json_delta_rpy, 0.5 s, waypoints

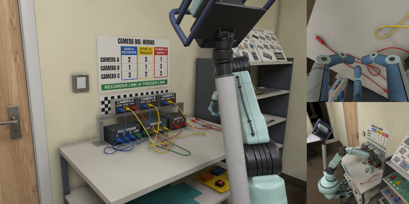R 382 -325 952, -9 11 -99, 99 6 -8, 18, tips 0 -17 133, 15 9 132, -15 9 132. Base. Camera -403 773 1296, 77 -61 -20, -62 -79 0

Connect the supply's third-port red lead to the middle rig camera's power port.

{"arm": {"position": {"x": -28.8, "y": -20.3, "z": -4.7}, "rotation": {"roll": 7.4, "pitch": 2.6, "yaw": 36.4}, "thumb": {"thumb_x": 0.0, "thumb_y": 0.1, "thumb_z": 0.0}, "index": {"index_x": -0.1, "index_y": 0.0, "index_z": 0.1}, "middle": {"middle_x": 0.0, "middle_y": 0.1, "middle_z": -0.1}}}
